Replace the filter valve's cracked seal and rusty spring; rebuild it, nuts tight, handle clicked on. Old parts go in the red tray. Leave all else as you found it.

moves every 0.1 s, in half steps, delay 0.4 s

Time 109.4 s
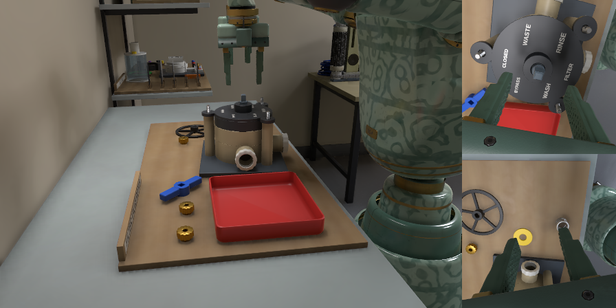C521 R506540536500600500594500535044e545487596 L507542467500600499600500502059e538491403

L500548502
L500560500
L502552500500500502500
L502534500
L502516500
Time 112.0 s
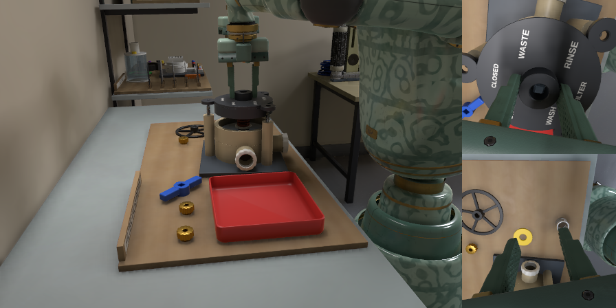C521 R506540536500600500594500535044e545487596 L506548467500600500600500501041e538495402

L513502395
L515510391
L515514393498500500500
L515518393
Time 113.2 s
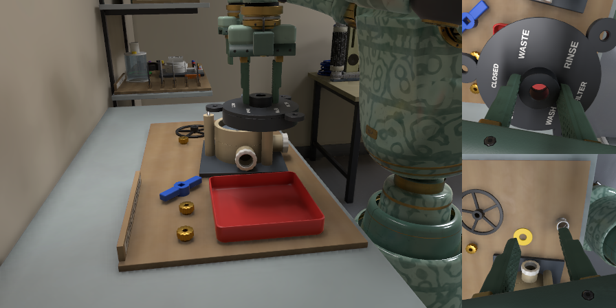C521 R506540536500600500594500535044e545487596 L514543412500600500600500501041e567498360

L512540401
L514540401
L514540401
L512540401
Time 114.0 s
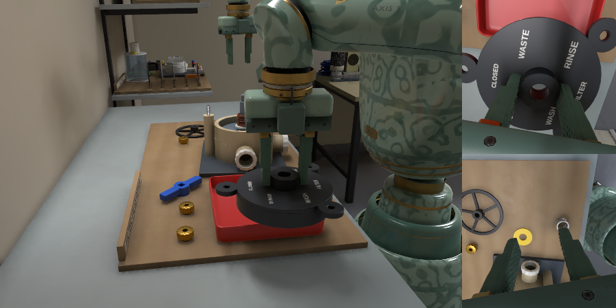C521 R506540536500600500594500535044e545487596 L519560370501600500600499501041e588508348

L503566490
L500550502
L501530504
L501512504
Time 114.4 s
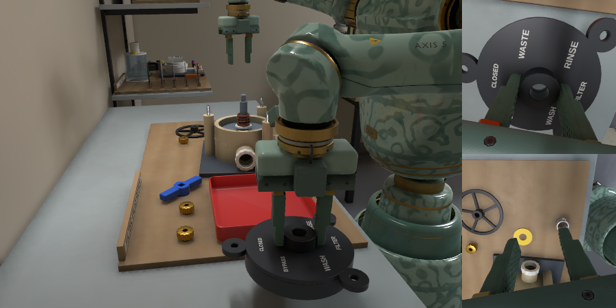C521 R506540536500600500594500535044e545487596 L521572351500600500600500501041e593511346

hold
hold
L498502502500498502500
L498502502500498502517
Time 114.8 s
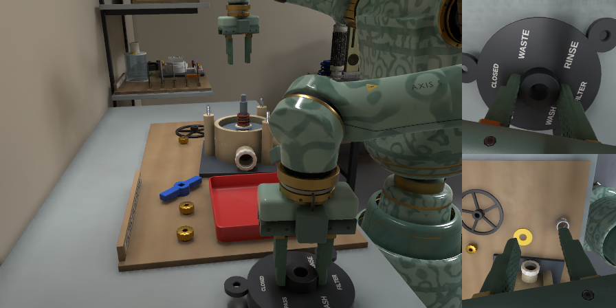C521 R506540536500600500594500535044e545487596 L522584350500600500600500501042e593515347

hold
hold
L502498500
L502496500
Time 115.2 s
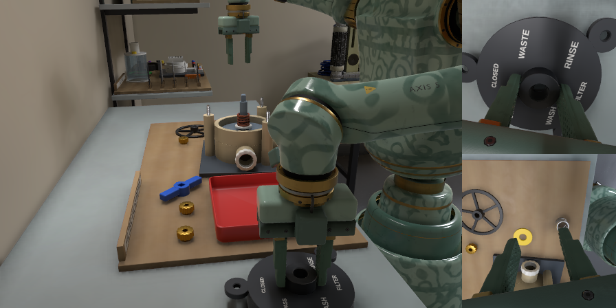C521 R506540536500600500594500535044e545487596 L522584350501600500600499502058e592515347

L500484500
L499470504
L499450518
L497438539500500500497
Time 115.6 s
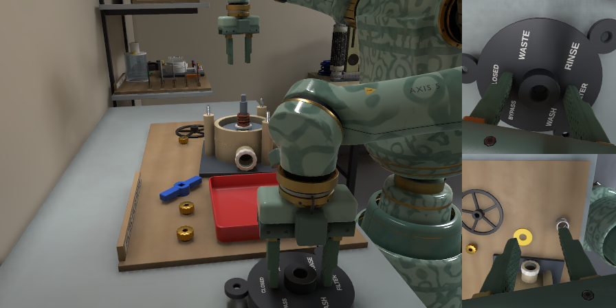C521 R506540536500600500594500535044e545487596 L522584350500600500600500502058e593515347

L493444566
L488458589
L488466599
L488468601
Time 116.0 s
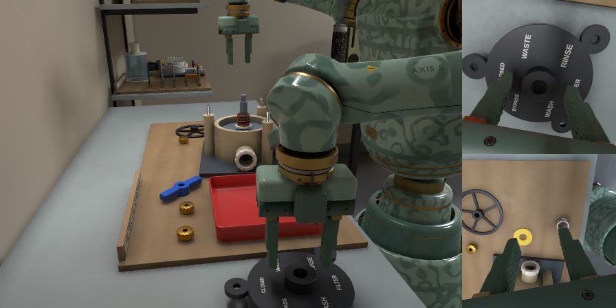C521 R506540536500600500594500535044e545487596 L521576353500600500600501502058e593513347

L490468600e454486517
L490468600502500498497
L488466601
L488468601
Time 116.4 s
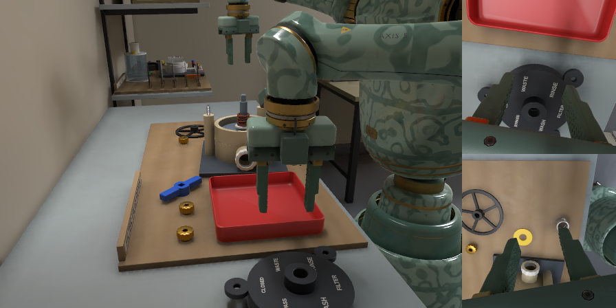C521 R506540536500600500594500535044e545487596 L519567372499600500600501502055e589511348

L490468600
L490466598500502500497
L488466599
L488468601502500500500
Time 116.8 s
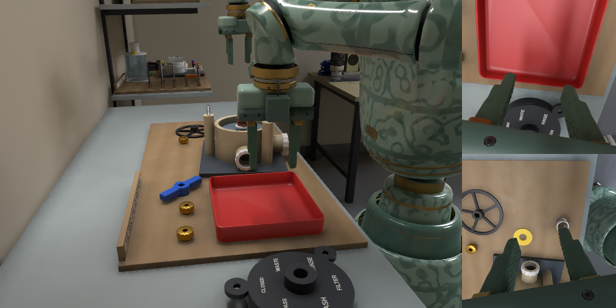C521 R506540536500600500594500535044e545487596 L516559397500600500600500502052e574507354

L490468600
L490470600
L488472601
L488474601
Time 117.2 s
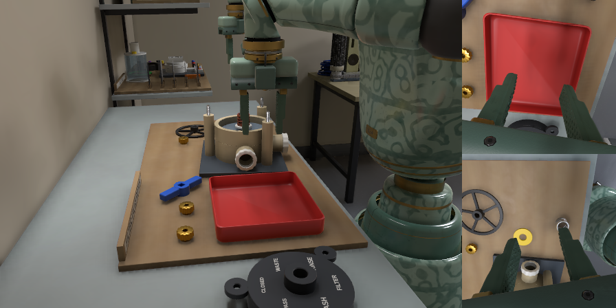C521 R506540536500600500594500535044e545487596 L513553416500600499600500501049e564504361

L488478603
L488480603502500500497
L490484598
L491490590
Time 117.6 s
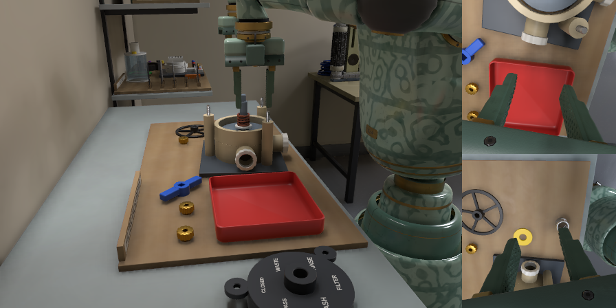C521 R506540536500600500594500535044e545487596 L510546441500600500600500502049e548496379

L494494568
L496496541
L498498516
hold
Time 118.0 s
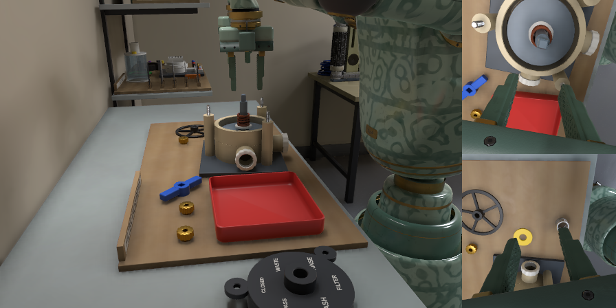C521 R506540536500600500594500535044e545487596 L508543460500600500600500502046e541493393

L500498500
hold
L500502500
L500512500
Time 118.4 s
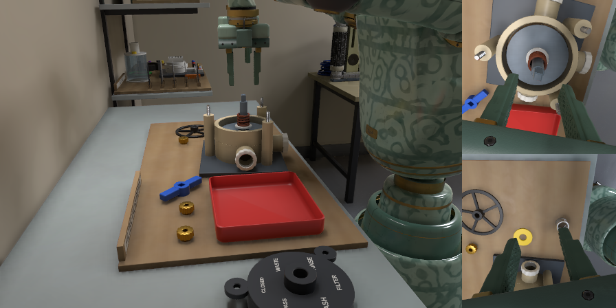C521 R506540536500600500594500535044e545487596 L507543468500600500600500502046e538492403

L500528500
L502550500
L502568500
L502574500
L502568500
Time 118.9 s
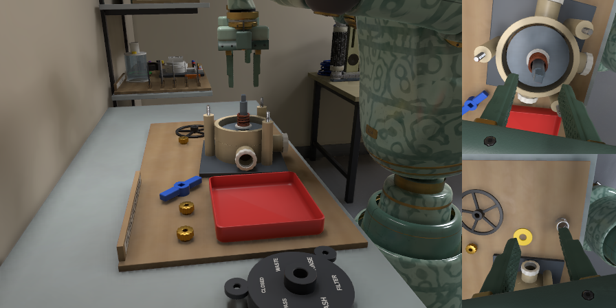C521 R506540536500600500594500535044e545487596 L506545468500600500600500502046e538494403

L502550500
L500532500
L500516500
hold
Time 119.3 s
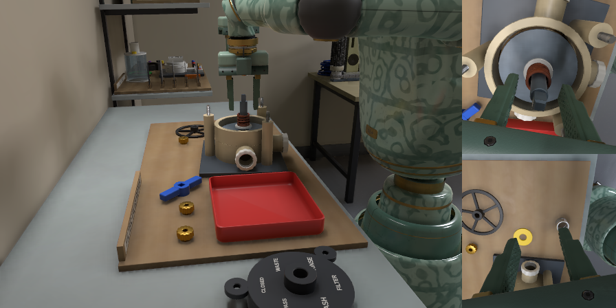C521 R506540536500600500594500535044e545487596 L506561468500600500600500502046e537504402

hold
L502498500500500500460
L502498500500500500460
L502498500500500500460
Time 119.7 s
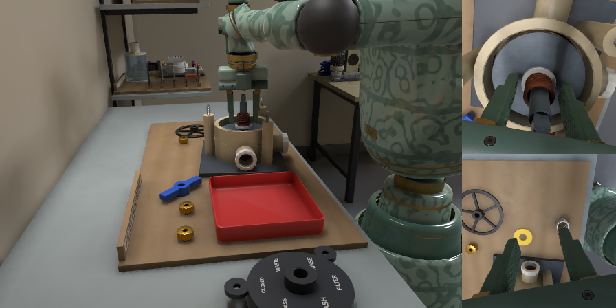C521 R506540536500600500594500535044e545487596 L506565468500600500600500502046e537507402

L502498500500500500490
L500498500500500500490
L500498500500500500490
hold
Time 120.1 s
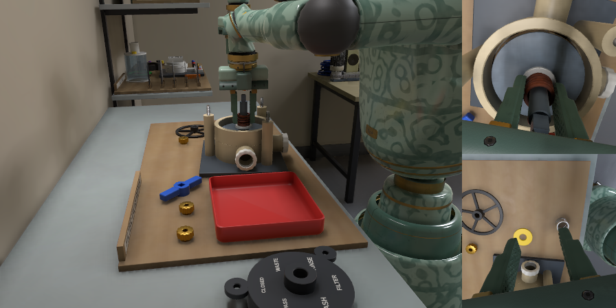C521 R506540536500600500594500535044e545487596 L506565468500600500600500502030e537507402

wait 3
L502486500
L502468500
L500444500
L500424500
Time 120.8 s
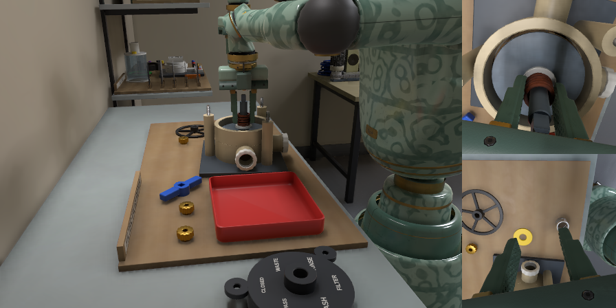C521 R506540536500600500594500535044e545487596 L506565468500600500600500502030e537507402

L502410498
R502500498 L505412489
R502500484500502500500 L511444464
R501500465500504500500 L517480437
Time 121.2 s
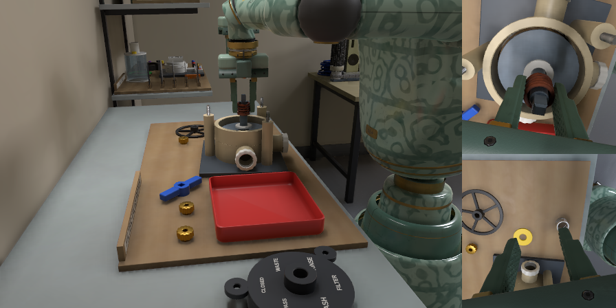C521 R506540536500600500594500535044e545487596 L506554468500600500600500502030e538499402

R501500435500510500500 L520506414
R503502409500514500497 L525520404e534522416
R503504394500516502500 L528528399e542530413
R502504391498516502500 L526532401498500500500e549532416
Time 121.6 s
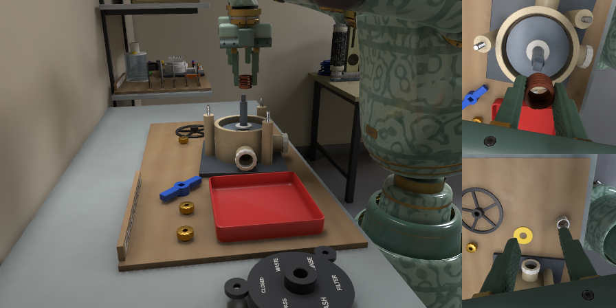C521 R506541533500600500594500534044e543487594 L508542460499600500600501502030e541491395

R502502389498516500500 L525546409
R504502388498516500500 L523564420
R504504388500516500500 L519580433
R502504389500516500500 L515588447
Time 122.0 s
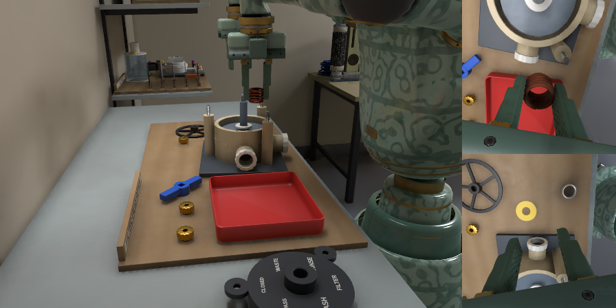C521 R506541511500600501597500523041e532486578 L514547439500600501600500502030e550497376

R501504393498516502497 L511596464
R502502403498514502500 L507598477
R502500427498510500500 L503584490
R501500453498508500500 L502568498
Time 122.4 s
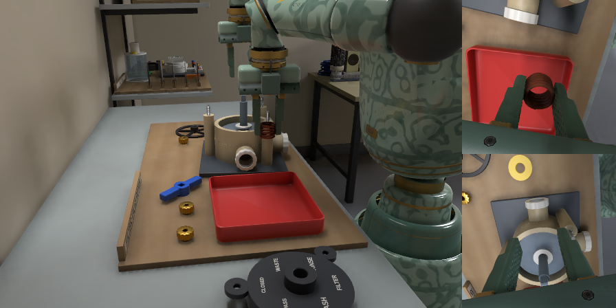C521 R507542489501600501599499512041e525487561 L518561425500600500600500502030e558505367

R501500480 L502548502
L502528502
R500498500 L500512502
hold
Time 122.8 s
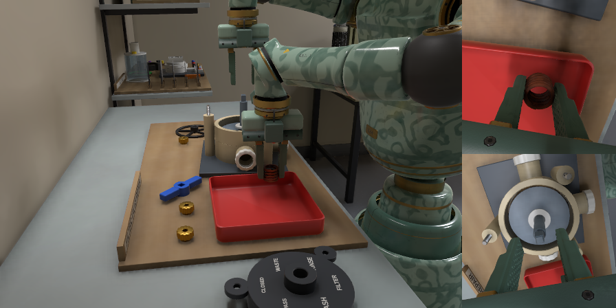C521 R507543471501600501600499503038e522488542 L519581421500600500600500501030e562518364

hold
hold
hold
R498508502 L502504500500500500517
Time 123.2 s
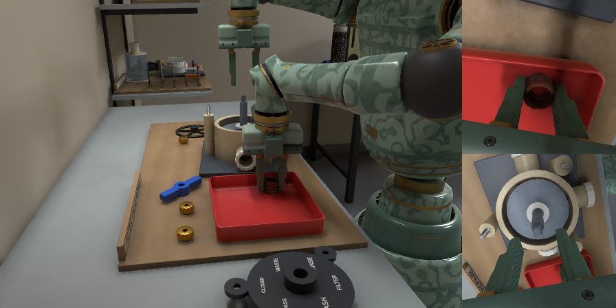C521 R507543469500600500600500501038e522488539 L519587421500600500600500501030e563522365

R498520502
R498540500
R500552500 L500496502
R502554500 L500482502
R502550502 L500466500
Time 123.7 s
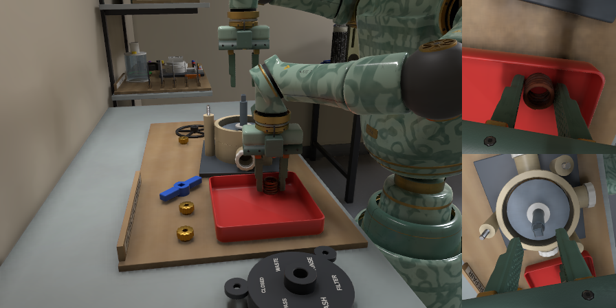C521 R507544469500600500600500501038e522488539 L519587421500600500600500501047e563522365

R502538502 L500438498
R502524500 L501414496
R502510500 L505404481
R500502500500500502462 L509404464
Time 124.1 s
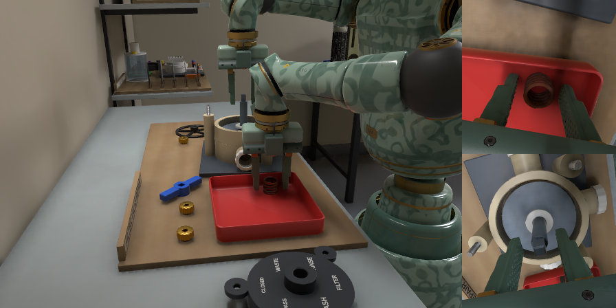C521 R506555469501600500600499501038e521495539 L519585421500600500600500501047e563521364

L511406452
L514408445
L514412445
L513420450
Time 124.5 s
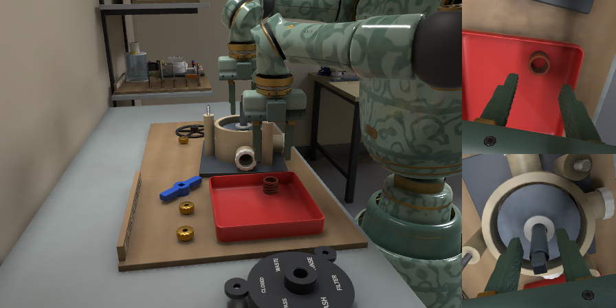C521 R506560469500600500600500501030e521498539 L520564417500600500600500501047e565509360

L509442462
L505464475
L502482488
hold
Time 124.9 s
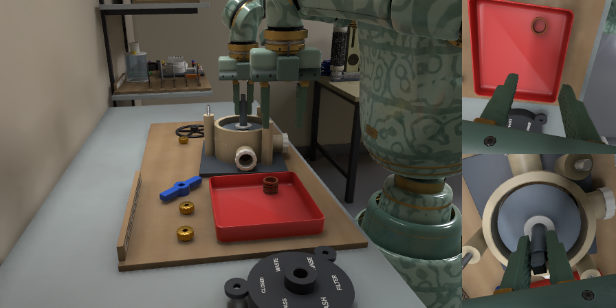C521 R506560469500600500600500501017e521498539 L522545406500600501600500501047e574499355

hold
hold
R502486500
R502468500
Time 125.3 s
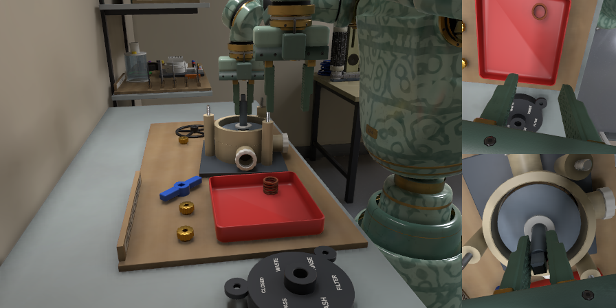C521 R506560469500600500600500501017e521498539 L523540402500600500600500501047e576497354

R502440500
R500418502 L501498504
R501406506 L498500516
R500410514 L493502533
R496438545 L487506563
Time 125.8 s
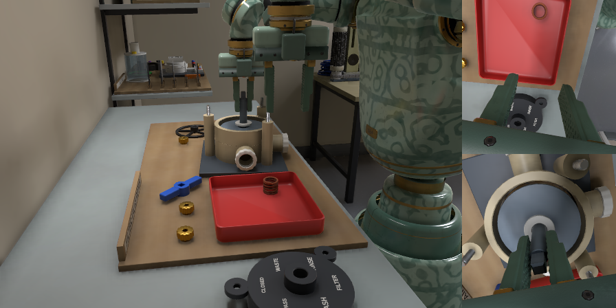C521 R506555469500600500600500502017e521494539 L523541402500600500600500501047e576497354

R493470576 L481510590500500500497
R490492598 L475512605
R489500607 L473512609
R491506606 L475512609
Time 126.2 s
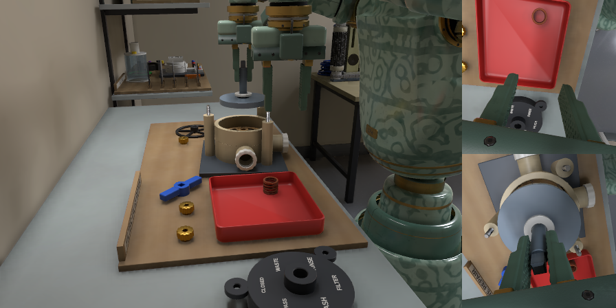C521 R506537471500600500600500502017e523484543 L522541407500600500600500502047e570496357

R493512606 L475512609500500502497
R492526602 L475512611
R490540598 L475512609
R491556590 L475512605502500500500
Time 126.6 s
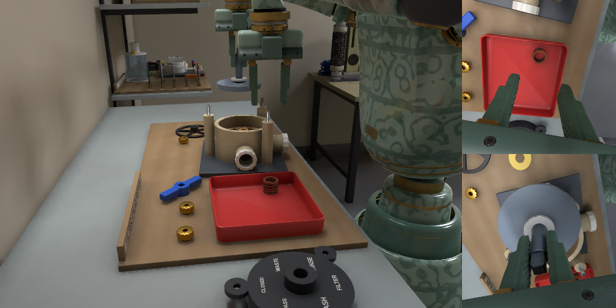C521 R504535493499600500600501501017e527484564 L516544430500600500600500501044e554495372

R494566582 L475510596
R495572578 L482506573
R495572576500500500500 L490504546
R494574574e533530546 L495502521
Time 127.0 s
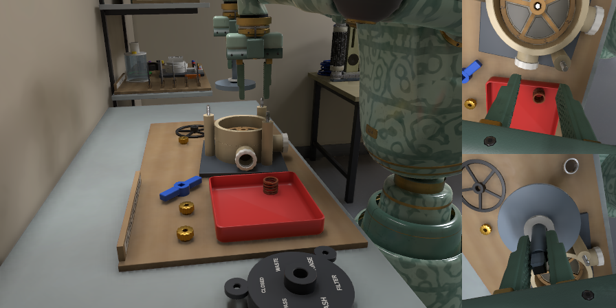C521 R502541512499600500600501502017e531487578 L511546451500600499600500501041e544495387

R496576567
R497570547
R499562524500500500500
R499546508
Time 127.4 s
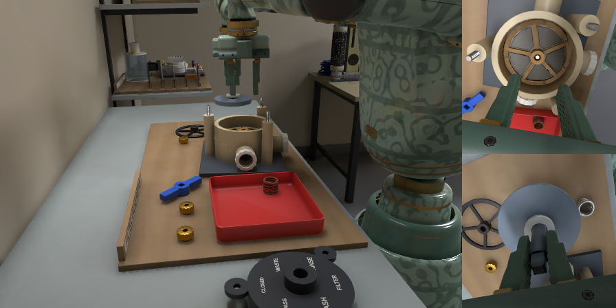C521 R500559532500600500600500502017e540497593 L507548467500600500600500502041e538496403

R500530502 L502498500
R502512500
hold
hold
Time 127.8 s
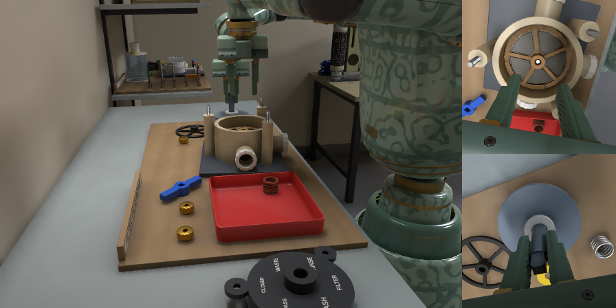C521 R500573541500600500600500502017e543503597 L506548468500600500600500501041e538496403

R502502500500500500521 L500514500
L500532500e496530501
L500554500
R500494500 L502572500
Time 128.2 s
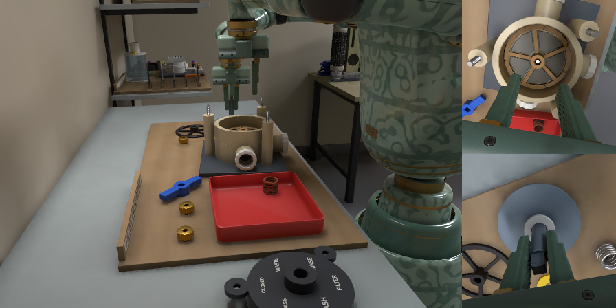C521 R500577541500600500600500502017e542504596 L506548468500600500600500501041e538496403

R500484500 L502578500
R500470500 L502572500
R500446500 L502554500
R498428498 L502534500
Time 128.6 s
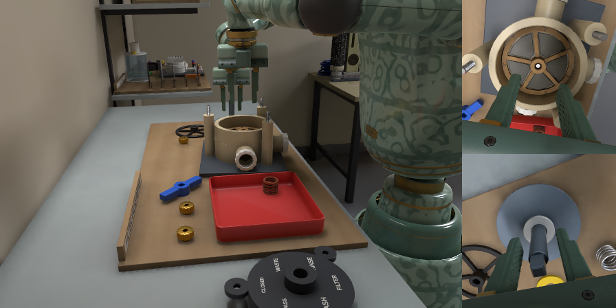C521 R500577541500600500600500502038e542505597 L506557468500600500600500501041e537504403

R486432488500502500500 L502514500
R468450476500504500500 L500504500500500500460
R444484464500506500500
R431514453500506498500e448500435
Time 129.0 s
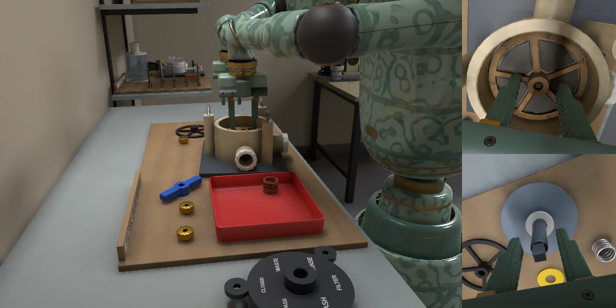C521 R499570541500600500600500502038e543502597 L506571468500600500600500501041e538511403

R428540452500506500500
R433556455500506502500
R442562462500506502500
R449560467500506502500
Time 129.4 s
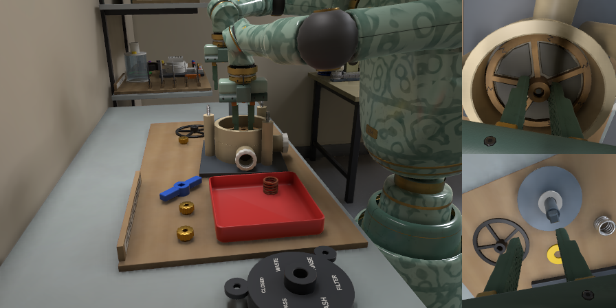C521 R490561535500600500600500498038e535498587 L506573468500600500600500501023e538513403

R462546475
R478528485500502502500
R491512493
hold
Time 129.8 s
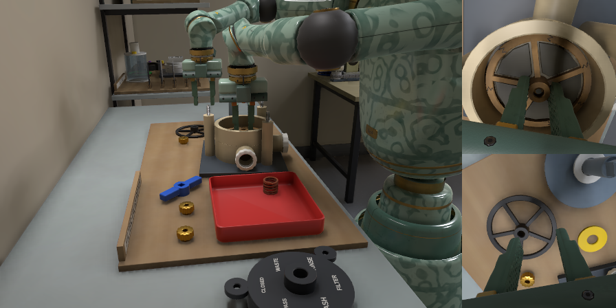C521 R478571527501600500600499494038e528503576 L506573468500600500600500501023e538513403

hold
hold
R499510504 L502488500
R497520507 L502478500
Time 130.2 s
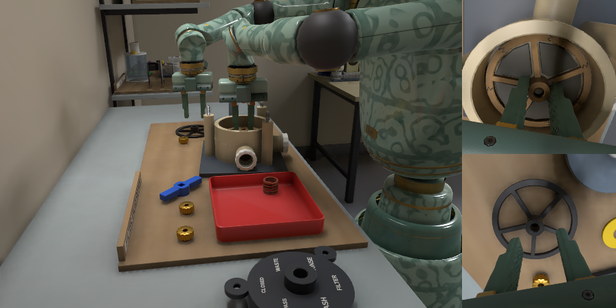C521 R472578523500600500600500492038e525507569 L506573468500600500600500501023e538513403

R497530507 L500468500
R499536504 L502464500
R500534502 L502464500
R500524500 L502462500
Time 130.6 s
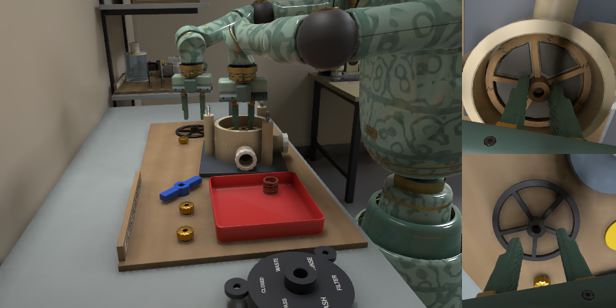C521 R472580524500600500600500492038e525508569 L506572468500600500600500501023e538512403

R502510500 L502452500
R502502500500500502462 L502442500
L501430496
L502422486
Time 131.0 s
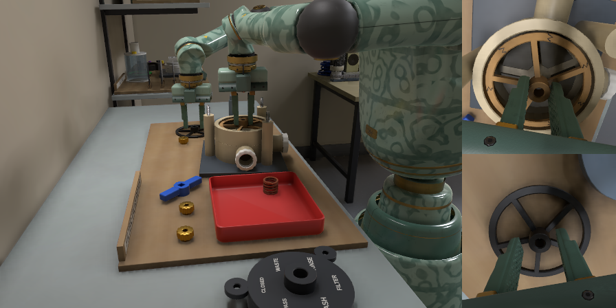C521 R471587524500600500600500492038e525513568 L506564468500600500600500501023e537507402

L502442457
L504472427
L504492404
L505500396
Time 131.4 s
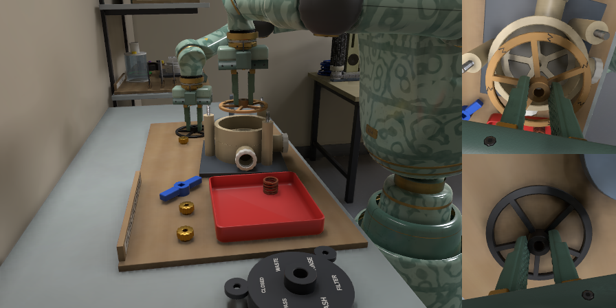C521 R471588524499600500600501492023e525513568 L506550466500600500600500501023e538497401

R502498500 L505506394
L505510394498500500500
L505522396
L504534402
